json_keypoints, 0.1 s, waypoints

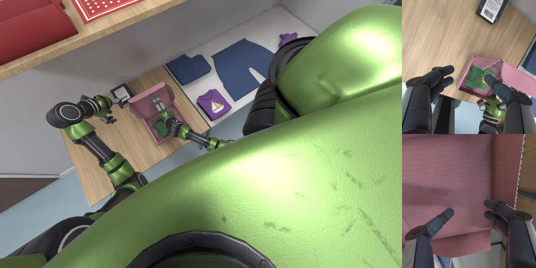R 585 -53 1011, 99 0 10, -10 -4 99, 54, tips 0 -36 145, 12 35 147, -12 35 146. L 566 143 1112, 26 -9 -96, 37 -91 18, 54, tips 0 36 146, 12 -35 147, -12 -36 147. Base. Camera 77 -29 1709, 26 -18 -95, -56 -83 0
{"right": {"points": [465.4, -53.3, 998.3, 588.7, -51.7, 974.0, 580.9, -54.4, 1047.9], "thumb": [0.0, -36.4, 145.2], "index": [11.5, 35.0, 146.8], "middle": [-11.5, 35.1, 146.3]}, "left": {"points": [534.8, 153.1, 1227.0, 579.4, 108.7, 1118.3, 551.8, 176.5, 1104.8], "thumb": [0.0, 36.2, 145.6], "index": [11.5, -34.8, 147.0], "middle": [-11.5, -36.0, 146.8]}, "base": [0.0, 0.0, 0.000]}

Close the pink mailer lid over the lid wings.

{"right": {"points": [420.9, -65.5, 1013.8, 541.4, -60.5, 978.9, 540.4, -73.4, 1051.4], "thumb": [0.0, -36.8, 146.0], "index": [11.5, 34.8, 146.8], "middle": [-11.5, 35.4, 146.3]}, "left": {"points": [540.1, 155.6, 1216.3, 586.6, 110.8, 1108.5, 559.2, 178.9, 1094.3], "thumb": [0.0, 36.4, 145.7], "index": [11.5, -35.1, 147.0], "middle": [-11.5, -35.6, 146.8]}, "base": [0.0, -0.9, 0.000]}
